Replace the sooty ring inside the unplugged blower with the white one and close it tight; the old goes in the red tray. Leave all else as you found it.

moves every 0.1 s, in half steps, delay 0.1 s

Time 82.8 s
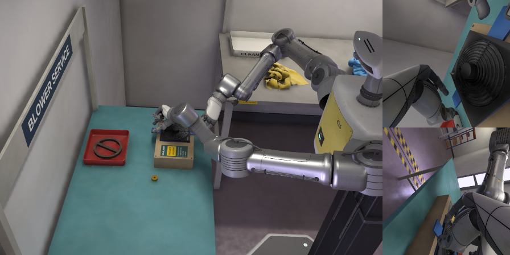C540 R521765562439579501493495400022t514524634i517577635m507548569r489546561e617695637 L476764560439579502505506400022t514476634i517423635m507452570r489455562e545705456

R460464550498506476500m500498508r500497507e459418491 L504464424507482476500m500501508r500502507e472462434
R449478565498510473500m500500506r500499506 L504482404508476472500m500500506r500500505e477474414
R445488569497510469500m500501504r500500504 L505492397509472470500r500500504e483486411
R442492572495510468500m500501503 L505496394508472469500
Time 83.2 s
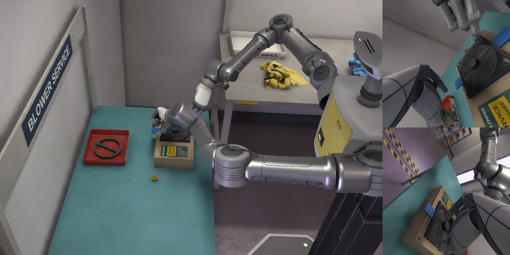C540 R511760576456590502486495401030t513519634i517582635m507547578r489543570e608683635 L477760541456590498523509403030t513482634i517417635m507453579r489456570e540699438

R443494573495512468500r500500501 L505498394508472469500m500500501
R443506573496512466500r500500501 L505506394506470467500
R443524568498514465500 L505520397508468466500
R453544555499514466500 L502540411508470466500
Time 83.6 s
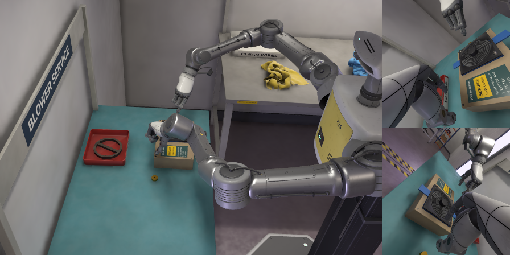C540 R499762593479598501477496403030t513518634i517582635m507547580r489543571e595690630 L479762518479598497546507411030t513482634i517417635m507453580r489457571e540699419

R467558540499512469500 L500558434508472469500e507526473
R481558526499510475500 L502560455505476474500e507526490
R490546516501508484500 L502548472502484483500
R497528509503504491500 L504528484503490491500
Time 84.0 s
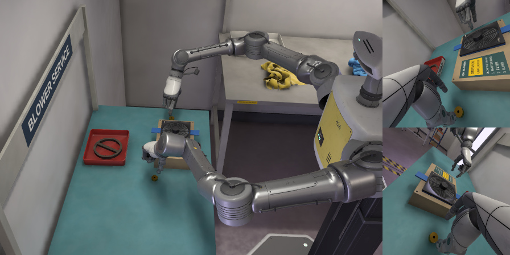C540 R493774599498600499470499405030t513518634i517582635m507547580r489543571e583699622 L479774508498600499561501421030t513482634i517417635m507453580r489457571e541705413

L504510490
hold
L503496497500500500500
hold
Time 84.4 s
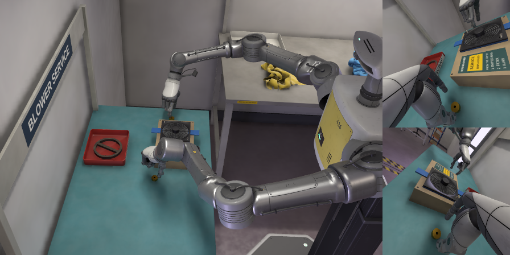C540 R493775600500600500469500405030t513518634i517582635m507547580r489543571e582700621 L479776507500600500563500422030t513482634i517417635m507453580r489457571e541706413

hold
hold
R503510497t500501500i499499500 L501510496t500499500i499501500
R501522499t501505500i500496500 L503522494t501495500i500504500
R501528499i500496500 L503530494
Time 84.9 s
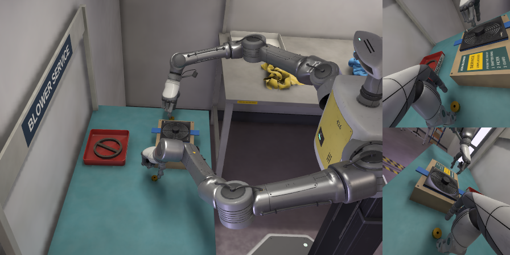C540 R493778600500600500469500405028t514520634i516581635m507547580r489543571e581702621 L479778506500600500563500422028t513480634i516418635m507453580r489457571e542707413

R501526499500502500500i500496500e483514486 L503530494i500504500
R503522497t501503500i500496500 L501524496t501497500i500504500
R503516500500500500500t501503500i500496500 L503516497t501497500i500504500
R504512498t501503500i500496500 L504512496t501497500i500504500
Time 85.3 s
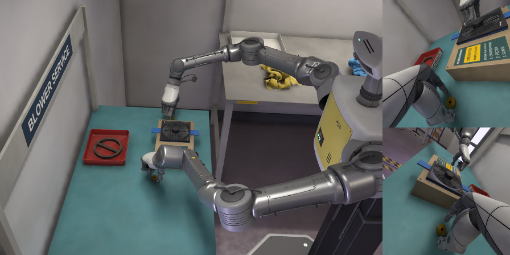C540 R493784600500600500469500405021t514524634i517576635m507547580r489543571e580704619 L479784506500600500562500422021t514476634i517423635m507453580r489457571e543711414

R503508497t501503500i500496500 L503510497500500500500t501497500i500504500
Rt501503500i500496500 L503506497t501497500i500504500
R501500499t501503500i500496500 Lt500497500i499504500
Rt501503500i500496500 Lt500497500i499504500
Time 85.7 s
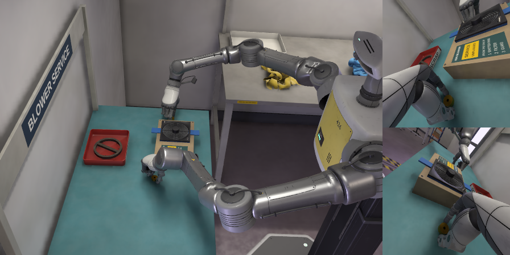C540 R493786600500600500469500405015t515528634i517572635m507547580r489543571e579705619 L479786506500600500562500422015t515472634i517427635m507453580r489457571e543712414

R503498497t501503500i500496500 L501498499t501497500i500505500
Rt501503500i500496500 Lt500496500i500505500
Rt501503500i499500500 Li501505500
Rt500504499i500495498 Li500504499
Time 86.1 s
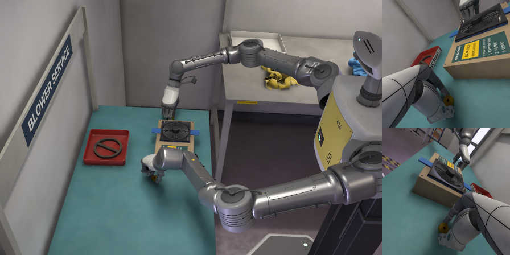C540 R493786600500600500469500405012t515530634i516569636m507547580r489543571e579705619 L479786506500600500562500422011t515470634i516431636m507453580r489457571e543712414

Rt501509498i502489497m500500497r500500497 Lt500492498i501509497m500500498r500500498
R503496497t501514496i503484495 L504496498t501486496i502514495m500500496r500500497
R503486497t501514496m500500496r500500497 L504482498500496500500t501484495i502514495r500500497
R504476498500502500500t501516496m500500497r500500497 L503462497500492500500t501483495i502515495m500500497r500500497
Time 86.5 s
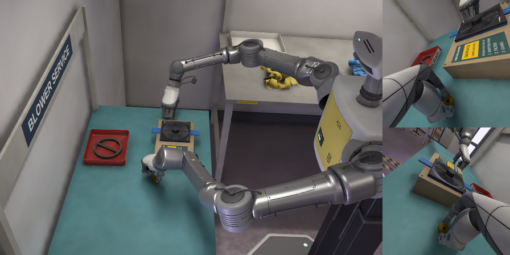C540 R493785600500600500469500405010t515531634i517567635m507547577r489543568e580704619 L479784506500600500563500423010t515469634i517433635m507453577r489457568e543712414

R504462498t501515496m500500497r500500497 L503440497500486500500t501484496m500500497r500500497e493470496
R503452497500502500500t501515496m500500497r500500497 L506426500500482500500t501484496m500500497r500500497e491462495
R501442499500504500500t501515496m500500497r500501497 L509422505500480500500t501484496m500500497r500500497
R503436497500504500500t501515496m500500497r500501497 L513428512500478500500t501484496m500500497r500499497
